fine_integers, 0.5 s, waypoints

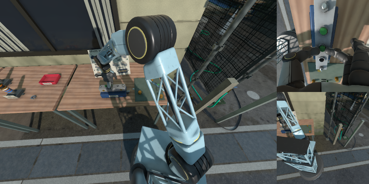R 483 586 956, -1 0 -100, 96 28 -1, 13, tips 0 -20 157, 30 96 176, 0 16 159, -30 96 176. Base. Camera 10 221 1625, 56 13 -82, 23 -97 0
48325,58637,95599,-18803,-25132,106,1292,0,-2023,15665,3034,9575,17596,0,1599,15914,-3034,9585,17598,0,0,0

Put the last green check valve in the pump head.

51763,51472,98187,-18809,-25134,97,2107,0,-2352,15773,3034,11713,16306,0,2130,16011,-3034,11843,16205,-3,3,-1
